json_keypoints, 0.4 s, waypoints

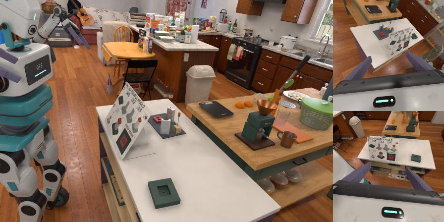R 232 -283 510, 57 52 -64, 56 -81 -16, 128. L 207 430 442, 67 -32 -67, -2 -91 42, 128. Base. Camera 761 -1005 793, 1 88 -47, 99 4 10
{"right": {"points": [163.4, -344.6, 586.9, 190.4, -222.4, 522.0, 273.0, -342.9, 498.2]}, "left": {"points": [125.8, 468.2, 522.5, 205.0, 362.4, 473.2, 208.3, 497.0, 411.8]}, "base": [0.0, 0.0, 0.000]}

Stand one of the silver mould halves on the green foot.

{"right": {"points": [163.1, -345.8, 587.1, 190.0, -223.6, 522.1, 272.5, -344.1, 498.3]}, "left": {"points": [126.0, 467.3, 522.8, 205.2, 361.7, 473.5, 208.5, 496.3, 412.2]}, "base": [49.9, -6.0, -0.239]}
